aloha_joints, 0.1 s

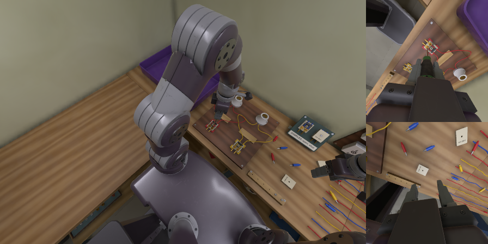R joints 9 14 22 103 0 41 -45, 422 -250 172, 1 -1 -100, 59 -81 1, 52. L joints 1 2 29 115 1 34 118, 361 194 163, 0 -1 -100, 86 51 0, 30. Torso joints 706. Base. Camera -12 46 749, 34 34 -88, 71 -70 0
[0.023, 0.038, 0.506, 2.001, 0.014, 0.592, 2.067, 0.32, 0.164, 0.246, 0.379, 1.798, -0.006, 0.709, -0.786, 0.55, 0.706, 0.000, 0.000, 0.000]

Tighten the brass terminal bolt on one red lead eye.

[0.017, 0.042, 0.516, 2.005, 0.005, 0.570, 1.880, 0.22, 0.163, 0.248, 0.379, 1.795, -0.006, 0.710, -0.785, 0.55, 0.706, 0.000, 0.000, 0.000]
